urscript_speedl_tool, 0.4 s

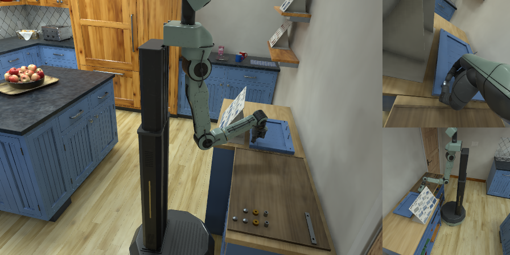R 461 862 1444, -5 100 3, 53 0 85, 6, tips 23 38 128, 24 72 130, 8 54 76, -13 51 67. Base. Camera 912, 3 48 88, 100 -6 0

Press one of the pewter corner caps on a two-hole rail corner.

speedl(in_tool([-0.002, 0.001, 0.025, 0.00, 0.00, 0.00]), a=5)
rq_move(255)
set_thumb([0.000, 0.000, 0.000])
set_index([0.000, 0.000, 0.000])
set_middle([0.000, 0.000, 0.000])
set_ring([0.000, 0.000, 0.000])
set_base([0.000, 0.000, 0.000])
